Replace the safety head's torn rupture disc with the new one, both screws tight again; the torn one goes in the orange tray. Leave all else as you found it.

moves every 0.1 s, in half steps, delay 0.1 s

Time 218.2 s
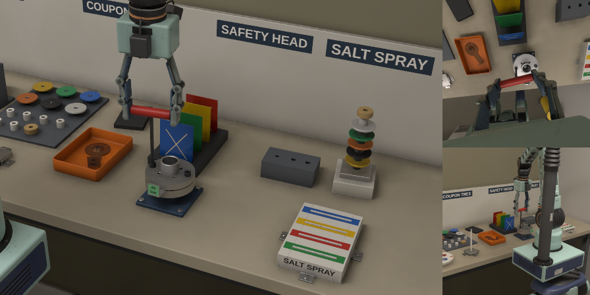C531 R471650525500600500597500477078e416542467

hold
hold
hold
R500498500500488500500
R501496498500478500500
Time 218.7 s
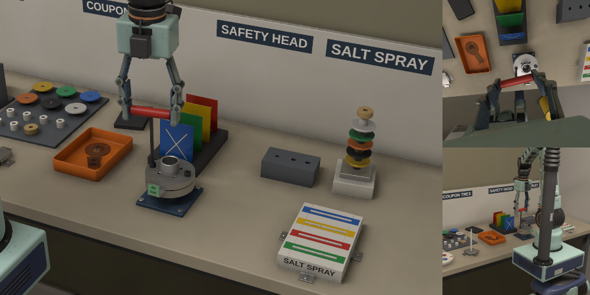C531 R471650525500600500598500481078e416542467

R501494498498484499500
R500492500
R500486500500498500500
R501478498500494500500
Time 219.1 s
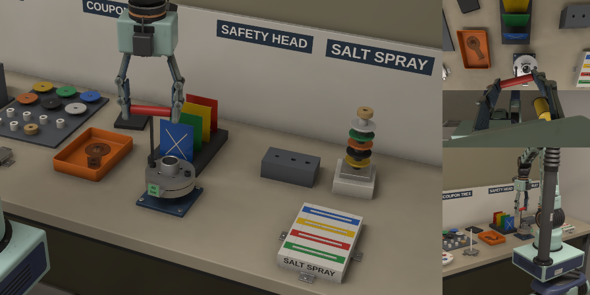C531 R471649524501600500599499490078e416542467

R505464496500478500500
R509452496500460500500
R515440495500436500500
R521434492498414499500
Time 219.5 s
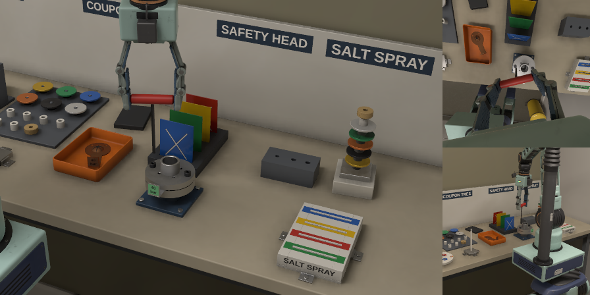C531 R472642524501600501600499507078e415542463

R531438488498400499500
R538454483497396501500
R543486484497396501500
R545514483498394499500
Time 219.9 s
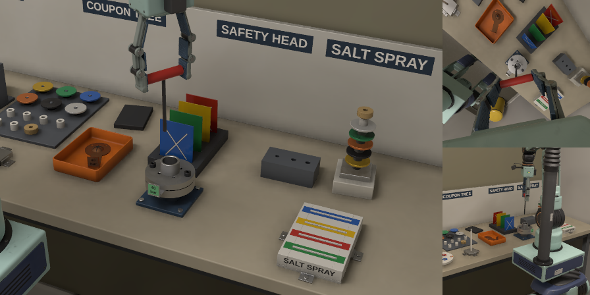C531 R478629521500600500572500570078e415541462

R540538485501402498500
R532546487501418498500
R521538492498442499500
R511522497498466499500
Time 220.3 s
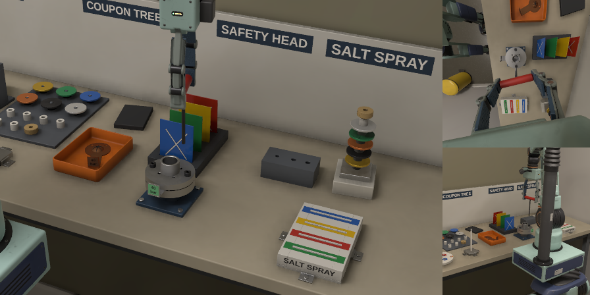C531 R487636518500600500502500600078e420543467

R504510498500484500500
hold
hold
hold
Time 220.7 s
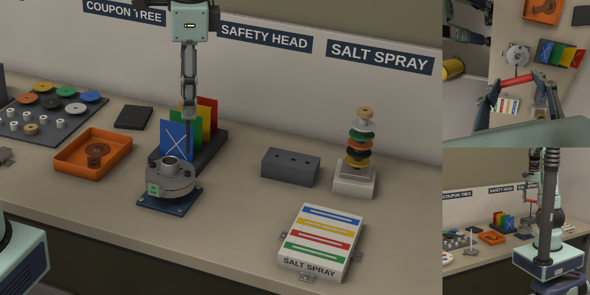C531 R488639517499600500492500600078e421543468

hold
R500504500500498500500
R499512502
R501520503
R499528502
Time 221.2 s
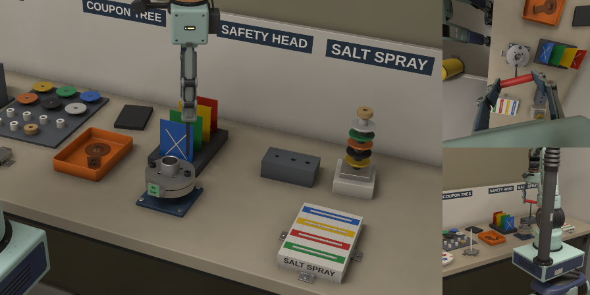C531 R488640518499600500491500600078e421543468

R499530502
R499528502
R499522502
R500514500
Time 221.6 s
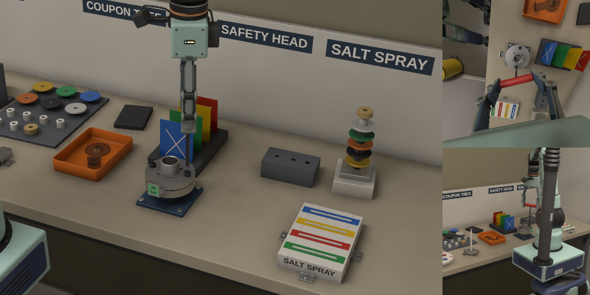C531 R488647518499600500491500600078e422544470

R500508500
R500504500
R500502500
hold
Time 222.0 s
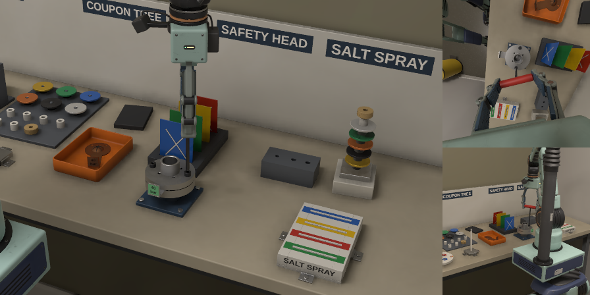C531 R488648518499600500491500600078e423544471

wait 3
R500502500
R500504500
R498506499
R498506499
R500506500
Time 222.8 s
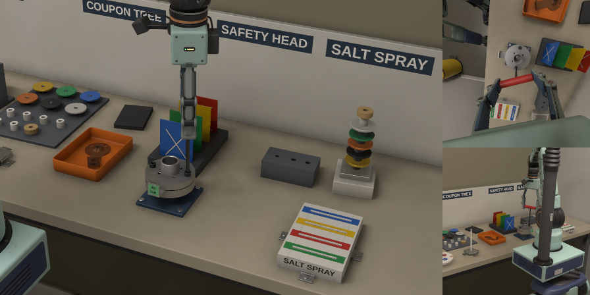C531 R488649518499600500491500600078e423544471

R500508500
hold
hold
R500500500500508500500
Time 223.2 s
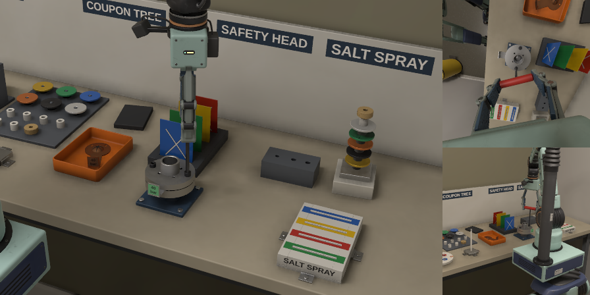C531 R488650518500600500491500600078e423544471

R502500501500518500500
R502500501500530500500
R500500500500540500500
R500500500500542500500
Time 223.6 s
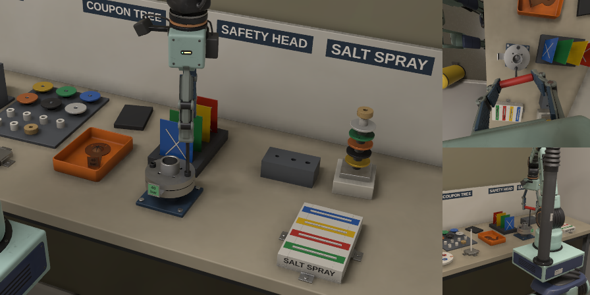C531 R488650518499600500504500600078e423544472

R500500500502544501500
R500500500500544500500
R500500500501546498500
R500500500503546499500
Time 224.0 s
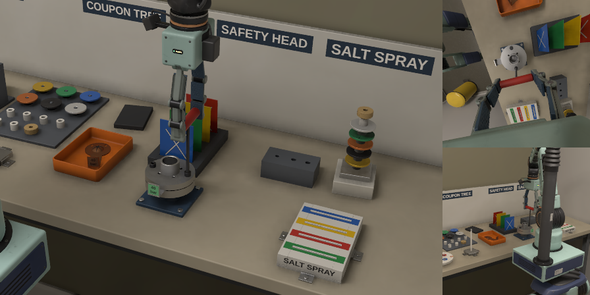C531 R488650518499600500536500593078e423544472

R500500500502544501500
R499500502501536498500
R499500502501524498500
R500500500503518499500
